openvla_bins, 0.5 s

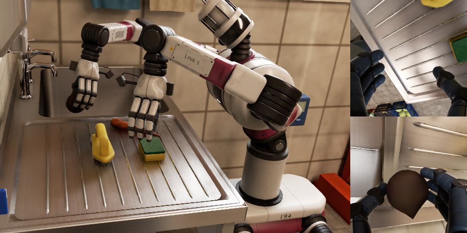R -327 -49 1373, -27 96 11, 55 24 -80, 62, tips 0 -42 145, 23 27 146, 0 37 147, -23 34 146. L -73 34 1054, -14 97 20, 25 -16 95, 79, tips 0 50 145, 23 -47 147, 0 -47 147, -23 -47 146. Camera 1512, 8 -91 -41

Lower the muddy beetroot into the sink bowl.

107 119 216 126 147 136 96 128 128 128 128 128 128 128 128 128 128 128 128 128 128 128 128 128 128 161 128 128 128 128 128 128 128 128 128 128 128 128
